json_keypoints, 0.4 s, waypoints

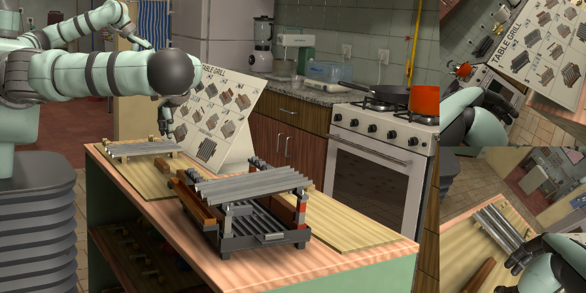R 420 -93 999, 4 0 -100, 4 100 0, 25, tips 12 20 104, 18 58 105, 3 58 105. L 509 370 1117, 0 -1 -100, -90 44 0, 40, tips 13 -13 104, 18 -65 105, 3 -66 105. Base. Camera -73 -1350 1340, 44 86 -27, 89 -45 4
{"right": {"points": [415.4, -93.2, 1118.9, 418.9, -115.5, 999.0, 420.8, -70.8, 999.1], "thumb": [12.3, 20.5, 104.1], "index": [18.1, 58.0, 105.4], "middle": [3.5, 57.7, 105.4]}, "left": {"points": [509.2, 371.0, 1237.2, 482.2, 383.2, 1117.2, 536.0, 357.2, 1117.3], "thumb": [12.9, -13.1, 104.3], "index": [17.8, -65.4, 105.2], "middle": [3.2, -65.6, 105.0]}, "base": [0.0, 0.0, 0.000]}

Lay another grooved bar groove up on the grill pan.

{"right": {"points": [412.2, 49.7, 1099.5, 413.7, 28.0, 979.3, 414.2, 72.9, 979.6], "thumb": [12.6, 21.2, 104.2], "index": [18.0, 57.5, 105.4], "middle": [3.5, 57.8, 105.4]}, "left": {"points": [509.1, 372.0, 1237.0, 482.0, 384.0, 1116.9, 535.9, 357.9, 1117.1], "thumb": [13.0, -12.9, 104.2], "index": [17.7, -65.4, 105.1], "middle": [3.3, -65.6, 105.0]}}
